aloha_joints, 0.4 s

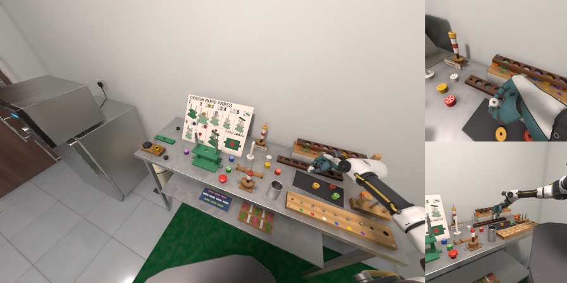R joints -5 65 81 76 -37 25, 451 -578 90, 23 39 -89, 87 -49 0, 7, tips 15 31 124, 15 63 125, 6 44 71, -10 40 64, -21 39 58. Torso joints 424. Base. Camera 75 -21 688, 73 -12 -67, -16 -99 0
[-0.084, 1.133, 1.420, 1.328, -0.651, 0.437, 0.08, 0.015, 0.031, 0.124, 0.015, 0.063, 0.125, 0.006, 0.044, 0.071, -0.010, 0.040, 0.064, -0.021, 0.039, 0.058, 0.424, 0.000, 0.000, 0.000]

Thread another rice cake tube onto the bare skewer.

[-0.210, 1.286, 1.722, 1.368, -0.626, 0.545, 0.00, 0.016, 0.039, 0.122, 0.016, 0.057, 0.123, 0.006, 0.044, 0.068, -0.010, 0.040, 0.060, -0.020, 0.039, 0.055, 0.424, 0.000, 0.000, 0.000]
